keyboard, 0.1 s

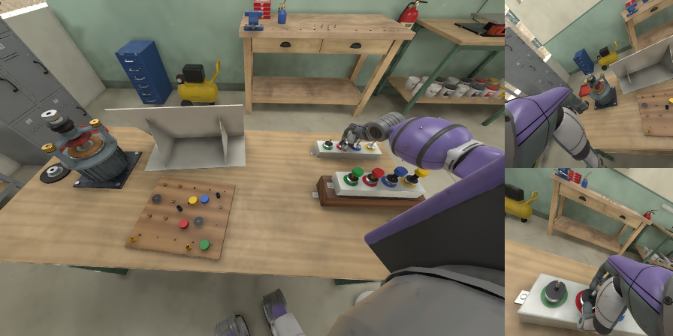R 384 516 512, -16 99 5, 30 0 96, 14, tips 17 26 107, 17 66 108, 6 44 65, -11 42 58. L -456 138 8, 0 100 0, 41 0 -91, 96, tips 15 12 123, 21 -106 124, 4 -106 125, -12 -107 122. Base. Head -24 53. Camera 567, 0 80 60, 100 0 0

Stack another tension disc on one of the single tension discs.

R> x14
